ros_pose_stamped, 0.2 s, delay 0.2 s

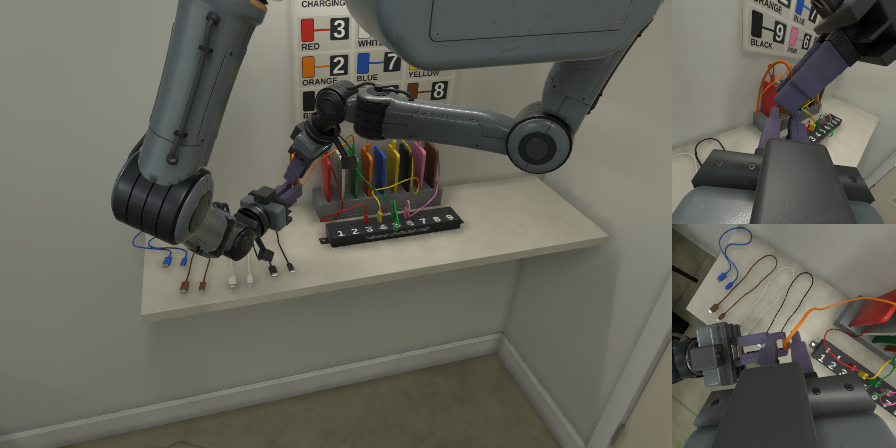R 404 154 992, 36 35 -86, 70 -71 0, 21. L 397 162 958, 70 -71 1, -71 -70 1, 15. Base. Camera -553 337 1514, 80 -23 -56, -27 -96 1
right_pose: {position: {x: 0.4041, y: 0.1536, z: 0.9923}, orientation: {x: -0.893, y: -0.367, z: -0.241, w: 0.098}}
right_gripper: {position: 0.0213}
left_pose: {position: {x: 0.3968, y: 0.1617, z: 0.9580}, orientation: {x: 0.650, y: -0.267, z: 0.655, w: 0.277}}
left_gripper: {position: 0.0150}
base: {forward: 0.0000, left: 0.0000, turn_left: 0.000}

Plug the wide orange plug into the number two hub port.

right_pose: {position: {x: 0.4030, y: 0.1528, z: 0.9914}, orientation: {x: -0.893, y: -0.367, z: -0.241, w: 0.098}}
right_gripper: {position: 0.0003}
left_pose: {position: {x: 0.3968, y: 0.1619, z: 0.9580}, orientation: {x: 0.650, y: -0.267, z: 0.655, w: 0.277}}
left_gripper: {position: 0.0000}
base: {forward: 0.0000, left: 0.0001, turn_left: 0.000}
